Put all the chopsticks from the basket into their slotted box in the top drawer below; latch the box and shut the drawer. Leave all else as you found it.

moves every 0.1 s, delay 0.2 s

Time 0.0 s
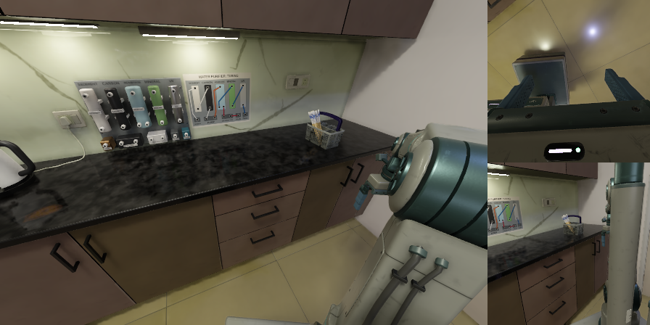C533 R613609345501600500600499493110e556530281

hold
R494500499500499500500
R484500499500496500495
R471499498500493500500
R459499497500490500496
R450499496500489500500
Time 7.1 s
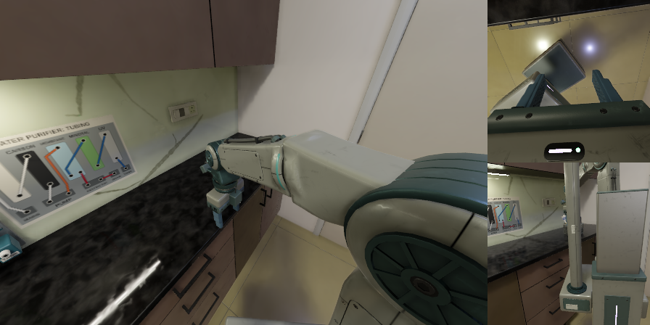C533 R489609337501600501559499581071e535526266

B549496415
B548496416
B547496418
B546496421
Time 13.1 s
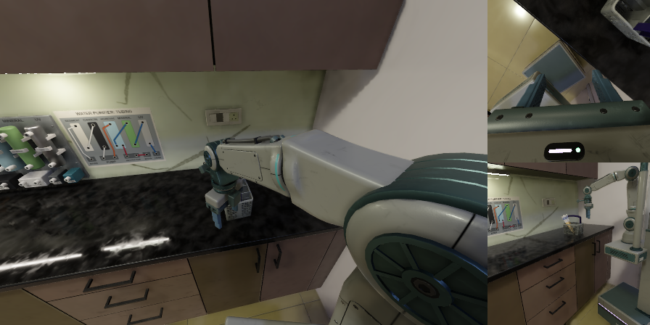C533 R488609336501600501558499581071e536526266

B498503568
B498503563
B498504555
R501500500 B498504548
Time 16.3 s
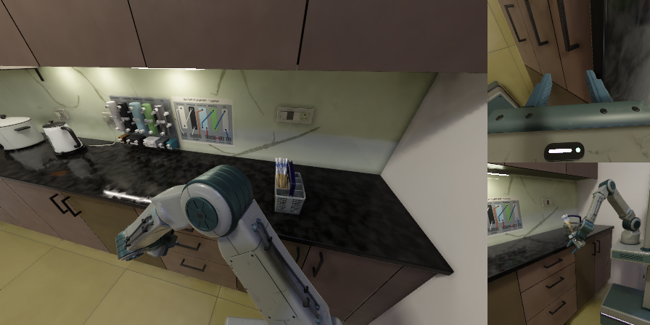C533 R431655352518572567522431569053e485555300

R478516506508497496500
R486511505506498498500
R494505503503498499500
hold
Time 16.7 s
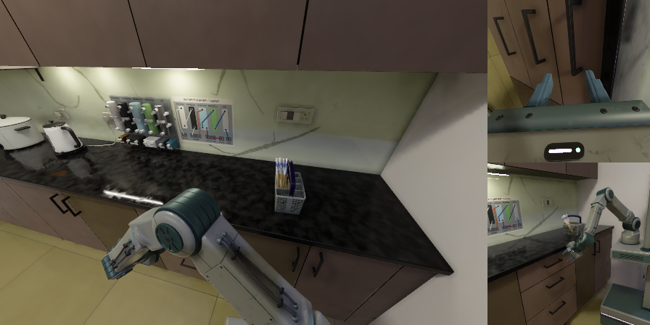C533 R421662354519563575515422561050e475565299

R500500500500500500500
hold
R500500501500500500497
R500503507e501504507
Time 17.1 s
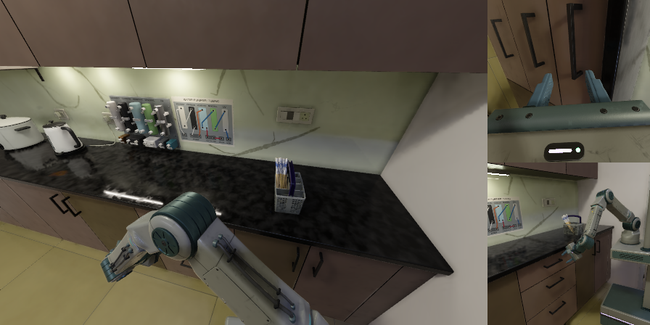C533 R420663355518562577514421560050e472567299

R500508515500500500496
R500513522500501500500
R500515525500501500496
R499516525
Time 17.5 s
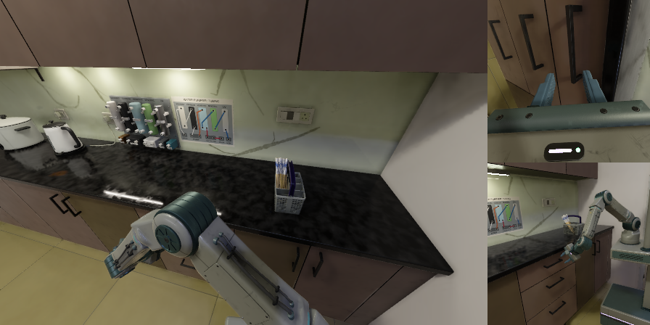C533 R420665359518561577514421560043e472569301

R500516526500500501496
R500515526500501501500
R500515526500501500497
R499513521
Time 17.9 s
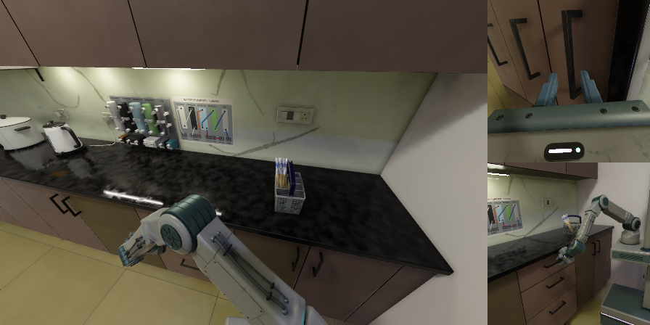C533 R419672370519562577515421560035e471576307

R499509515
R500504508
hold
hold
